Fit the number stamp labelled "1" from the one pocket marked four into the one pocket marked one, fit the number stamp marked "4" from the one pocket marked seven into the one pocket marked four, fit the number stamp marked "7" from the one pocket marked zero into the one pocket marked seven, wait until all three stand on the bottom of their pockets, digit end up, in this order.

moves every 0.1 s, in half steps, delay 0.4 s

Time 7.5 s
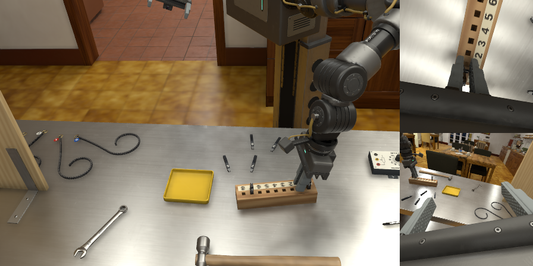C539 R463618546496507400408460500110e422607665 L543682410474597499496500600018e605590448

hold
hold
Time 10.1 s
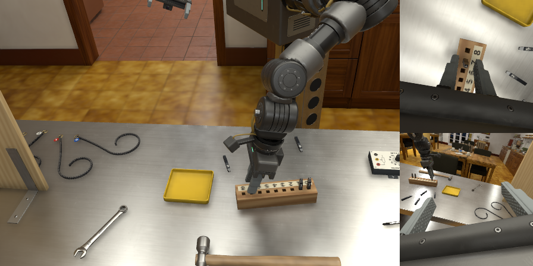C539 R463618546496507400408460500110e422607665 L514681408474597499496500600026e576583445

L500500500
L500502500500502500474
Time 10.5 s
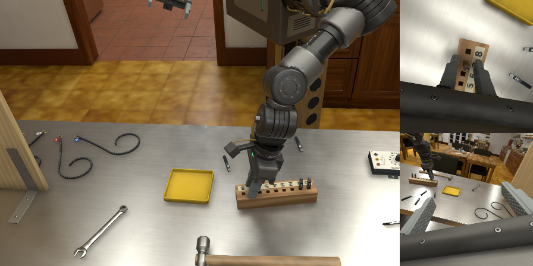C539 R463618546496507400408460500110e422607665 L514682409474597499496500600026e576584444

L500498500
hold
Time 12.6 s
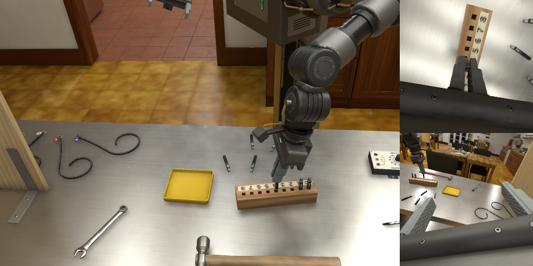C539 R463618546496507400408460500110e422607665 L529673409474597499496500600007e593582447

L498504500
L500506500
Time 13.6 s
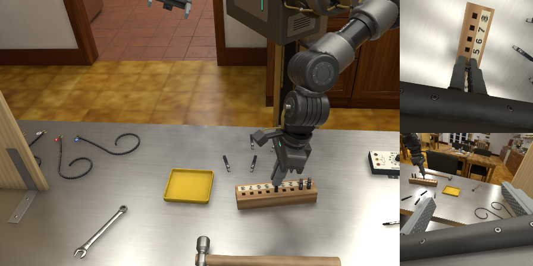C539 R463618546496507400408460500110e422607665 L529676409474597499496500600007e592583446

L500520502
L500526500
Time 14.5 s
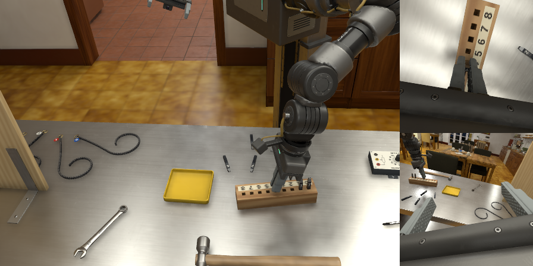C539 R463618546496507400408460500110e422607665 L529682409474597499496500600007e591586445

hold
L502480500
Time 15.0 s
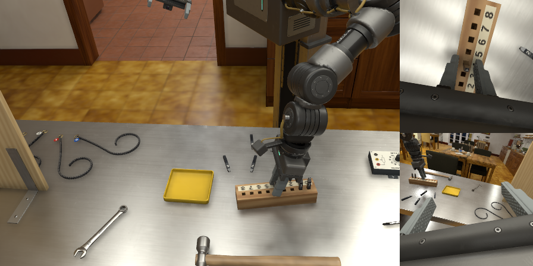C539 R463618546496507400408460500110e422607665 L529682409474597499496500600026e591586445

L571462502
L587488503e580526515
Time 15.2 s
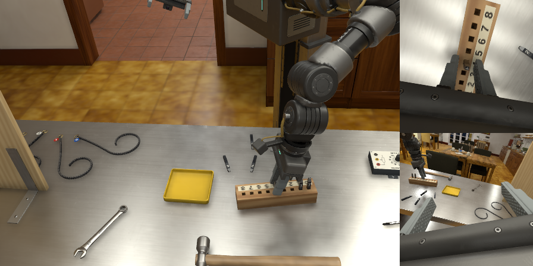C539 R463618546496507400408460500110e422607665 L529680409474597499496500600026e591585445

L579504501e572532514
L555508502e545520511
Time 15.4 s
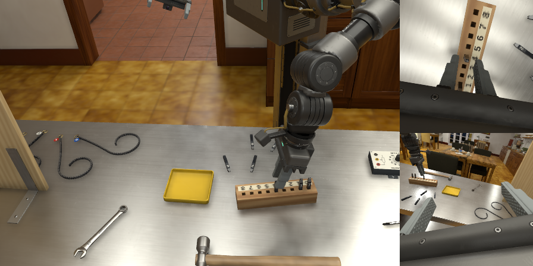C539 R463618546496507400408460500110e422607665 L532674409474597499496500600026e594583447

L528504501
hold
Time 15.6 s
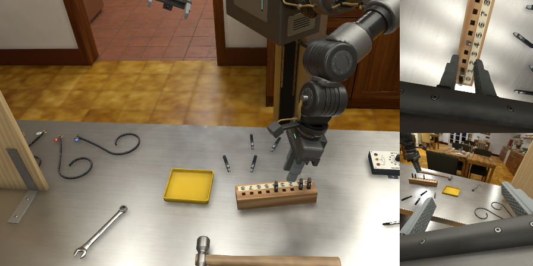C539 R463618546497507400408460500110e422607665 L542670409474597499496500600026e606584449

hold
hold
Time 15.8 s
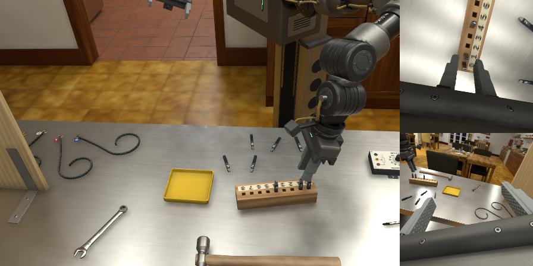C539 R464618546497507400409460500110e422607665 L548671409473596499496500600026e611587451

L502500500
hold
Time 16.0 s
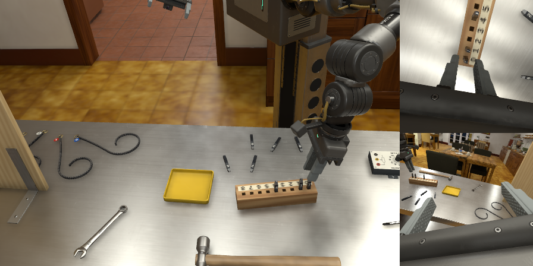C539 R463618546496507400408460500110e422607665 L549671410474597499496500600026e612587451

hold
L498520502
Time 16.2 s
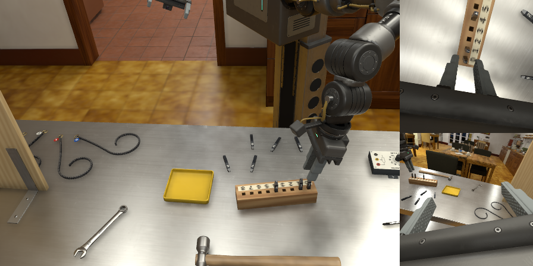C539 R463618546496507400408460501110e422607665 L549671410474597499496500600026e611587451

L500540502
L502552502
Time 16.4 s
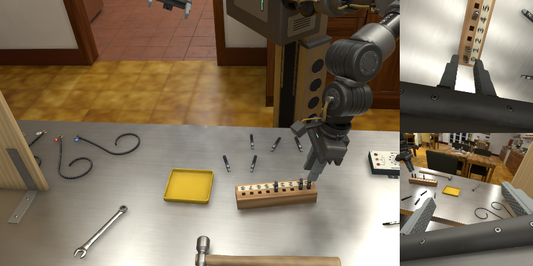C539 R463618546496507400408460500110e422607665 L549671410474597499496500600026e611587451

L502548500
L500532500
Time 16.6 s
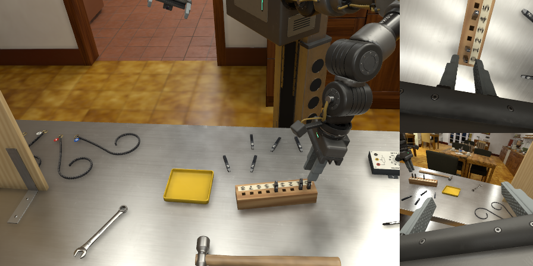C539 R463618546496507400408460500110e422607665 L549672410474597499496500600026e611587451

hold
L498500500
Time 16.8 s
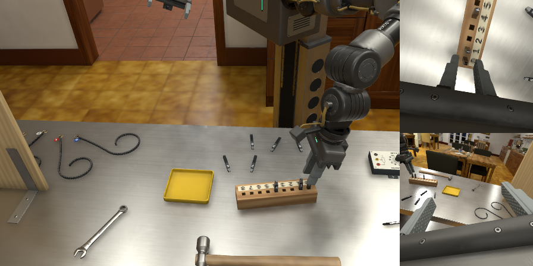C539 R463618546496507400408460500110e422607665 L549678410474597499496500600026e612591450

L500500500500498500474
hold
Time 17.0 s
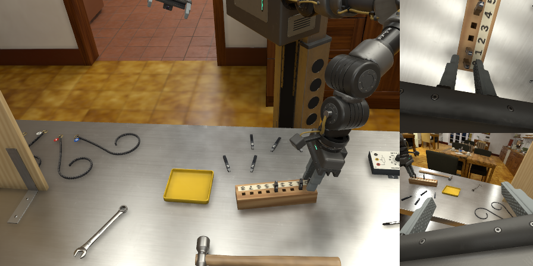C539 R463618546496507400408460500110e422607665 L549681410474597499496500600026e611592449

L500500500500500500500
hold
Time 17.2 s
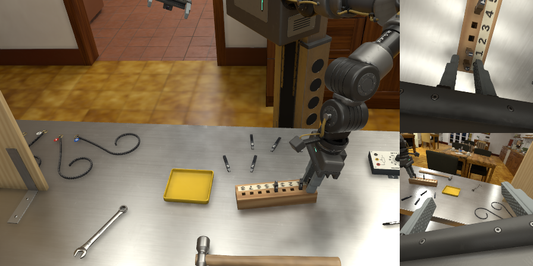C539 R463618546496507400408460500110e422607665 L549682410474597499496500600026e611593449

hold
hold
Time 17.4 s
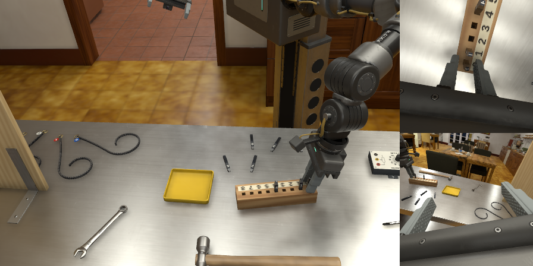C539 R463618546496507400408460500110e422607665 L549682410474597499496500600019e611593449

hold
hold
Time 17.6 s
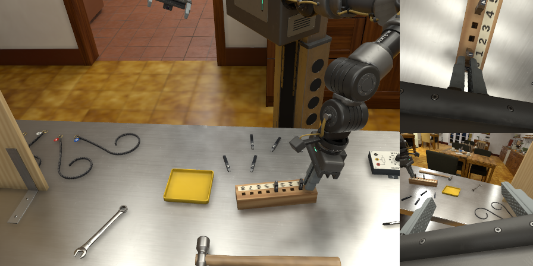C539 R463618546496507400408460500110e422607665 L549682410474597499496500600007e611594449

L500484500
L500468500
L500452500
L500442502
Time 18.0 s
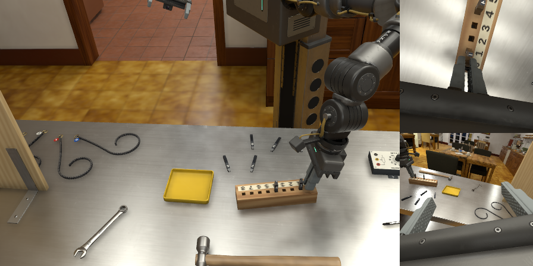C539 R463618546496507400408460500110e422607665 L549682410474597499496500600007e611593449

L500434502
L496434500
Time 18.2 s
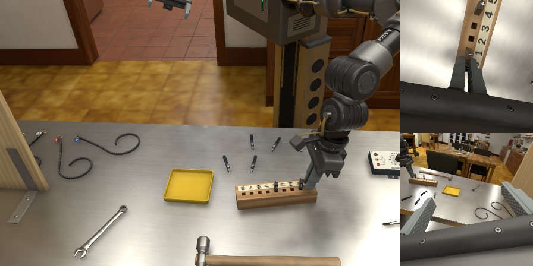C539 R463618546496507400408460500110e422607665 L549680410474597499496500600007e611593449

L474444499
L445458498
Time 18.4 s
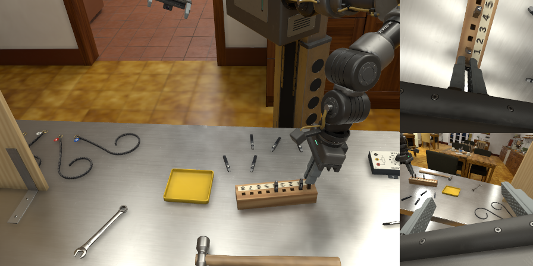C539 R463618546496507400408460500110e422607665 L549675410474597499496500600007e611590450

L419478497
L403492497
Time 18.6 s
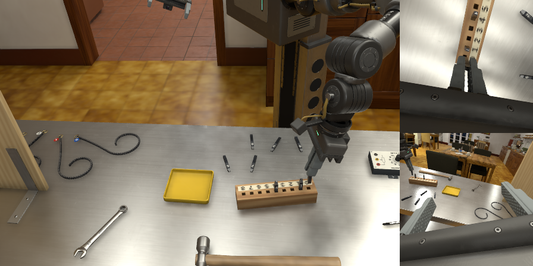C539 R463618546496507400408460500110e422607665 L549668410474597499496500600007e612586451

L397502497
L399508497
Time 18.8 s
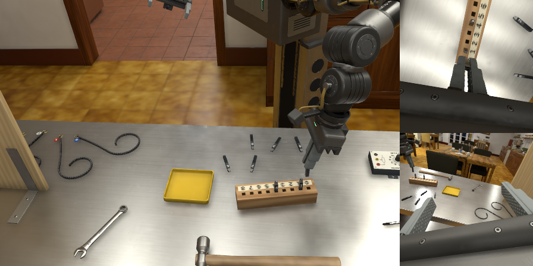C539 R463618546496507400408460501110e422607665 L546663410474597499496500600007e610582452

L413528497
L429548498
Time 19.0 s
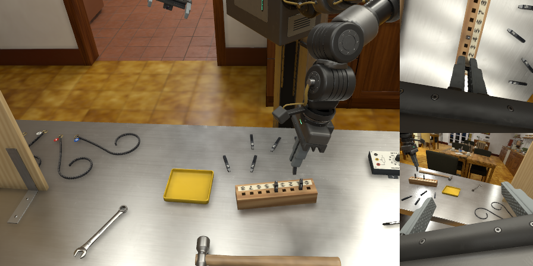C539 R463618546496507400408460501110e422607665 L537661409475597499496500600007e603578451

L460556498
L484548498
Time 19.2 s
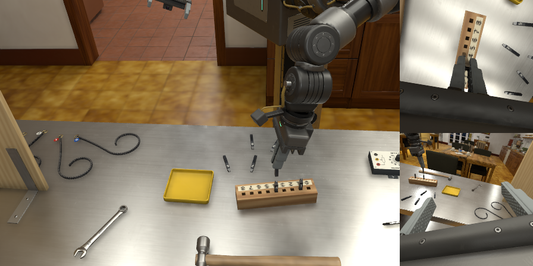C539 R463618546496507400408460501110e422607665 L524662409475597499496500600007e588575449

L500526498
hold
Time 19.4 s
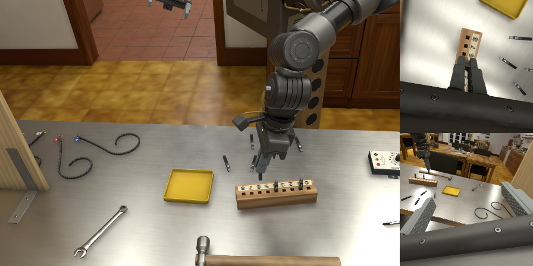C539 R463618546496507400408460501110e422607665 L518665409475597499496500600007e584575448

hold
hold
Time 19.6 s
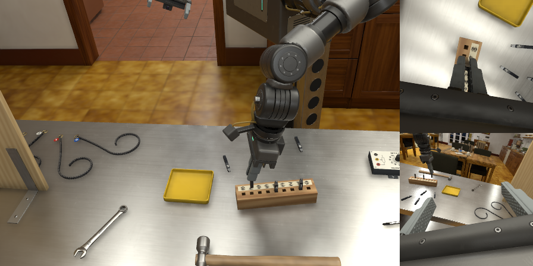C539 R463618546496507400408460500110e422607665 L514672408475597499496500600007e578579446

hold
L500504500
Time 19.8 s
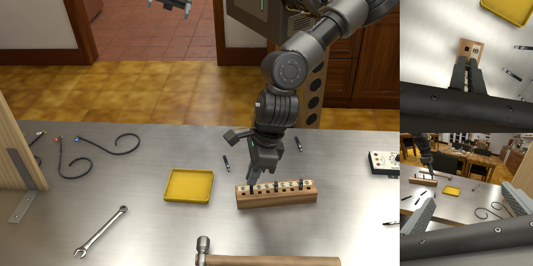C539 R463618546496507400408460500110e422607665 L514673408474597499496500600007e578580446

L500508500
L500510500
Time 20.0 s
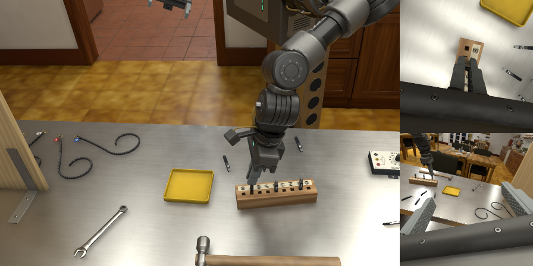C539 R463618546496507400408460500110e422607665 L514673409474597499496500600007e578580446

L500510500
L500510500
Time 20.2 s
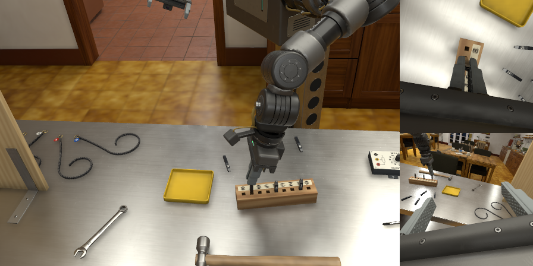C539 R463618546496507400408460500110e422607665 L514673408474597499496500600007e578580446

L502508500
hold
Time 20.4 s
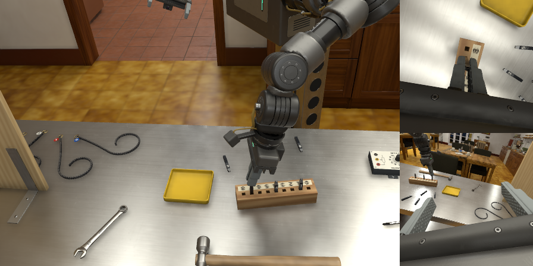C539 R463618546496507400408460500110e422607665 L514674408474597499496500600007e578580446

hold
hold
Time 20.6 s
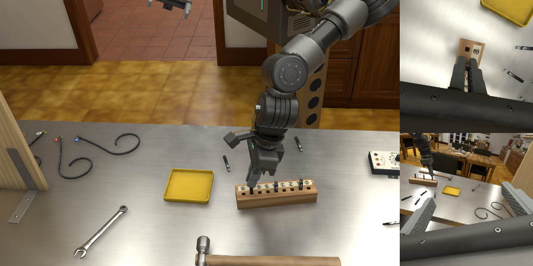C539 R463618546496507400408460500110e422607665 L514675408474597499496500600007e578581446

L500510502
L500520502
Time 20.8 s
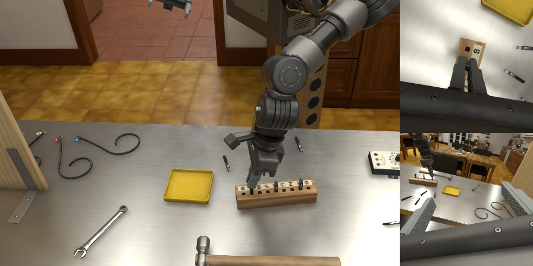C539 R463618546496507400408460500110e422607665 L514676408474597499496500600007e578581445

L500526500
L500524500
L500520500
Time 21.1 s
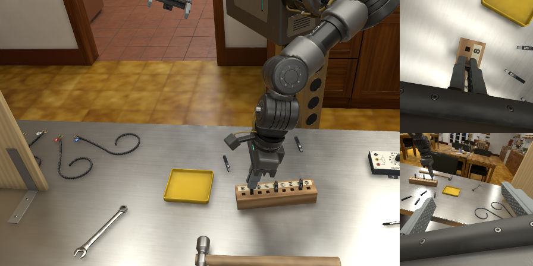C539 R463618546496507400408460500110e422607665 L514676408474597499496500600007e578581445

L500512500500502500519
hold
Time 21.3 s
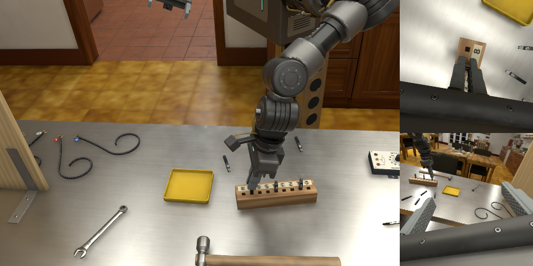C539 R463618546496507400408460500110e422607665 L514678409474597499496500600007e577582445

L500500500
hold
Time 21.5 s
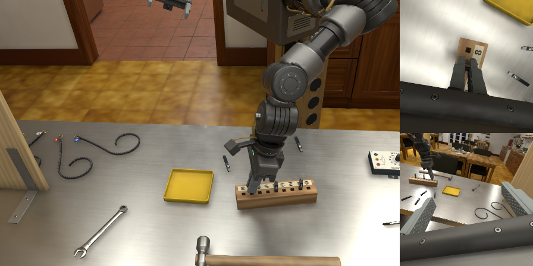C539 R463618546496507400408460500110e422607665 L514681408474597499496500600007e577584445

hold
hold
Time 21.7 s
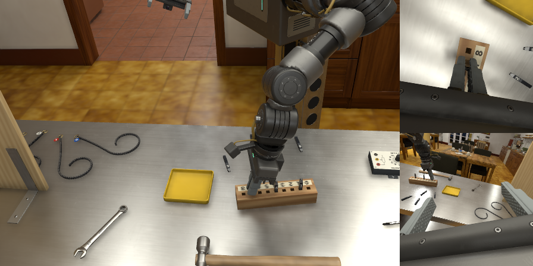C539 R463618546496507400408460500110e422607665 L514682408474597499496500600007e576584444

L500482502
L500460502
